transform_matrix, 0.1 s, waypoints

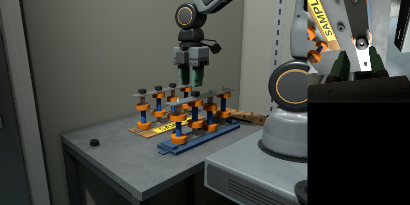R 342 63 1052, 1 0 -100, -100 -1 -1, 40. Base. Camera -170 634 1182, 75 -62 -25, -64 -77 -3
matrix: 0.013 -1.000 0.005 0.342 -1.000 -0.013 -0.003 0.063 0.003 -0.005 -1.000 1.052; gripper: 0.040
base: 0.000 0.000 0.000

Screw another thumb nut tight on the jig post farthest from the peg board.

matrix: 0.195 -0.981 -0.003 0.370 -0.981 -0.195 0.001 0.099 -0.002 0.002 -1.000 1.051
base: 0.000 0.000 0.001
